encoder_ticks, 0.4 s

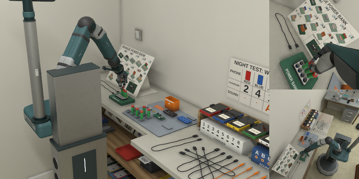R joints 67 31 113 0 0, 296 -506 95, 0 1 -100, 40 -92 -1, 5, tips 16 33 124, 16 61 125, 7 45 62. Torso joints 665. Base. Camera -1553 620 960, 77 -51 -38, -55 -83 0
2805,2404,3328,2047,2049,5,16,33,124,16,61,125,7,45,62,665,0,0,2048

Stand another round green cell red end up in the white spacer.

2805,2418,3330,2031,2049,0,18,45,120,18,49,121,7,45,63,665,0,0,2048
